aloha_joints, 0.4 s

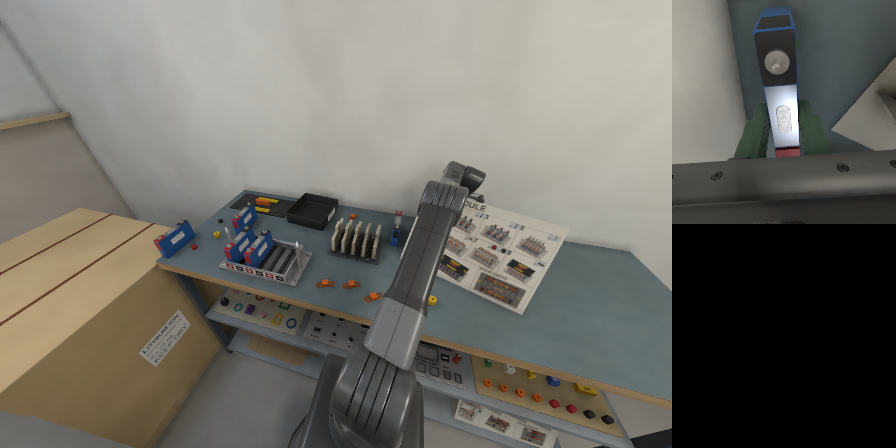R joints 13 74 17 15 78 67, 839 -190 89, 23 20 -95, -96 -12 -26, 26. Torso joints 530. Base. Head 17 38. Camera -84 24 684, 75 23 -62, 29 -96 0
[0.230, 1.290, 0.299, 0.255, 1.367, 1.169, 0.24, 0.530, 0.000, 0.000, 0.000, 0.296, 0.662]

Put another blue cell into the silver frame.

[0.229, 1.244, 0.212, 0.251, 1.496, 1.203, 0.11, 0.530, 0.000, 0.000, 0.000, 0.293, 0.662]
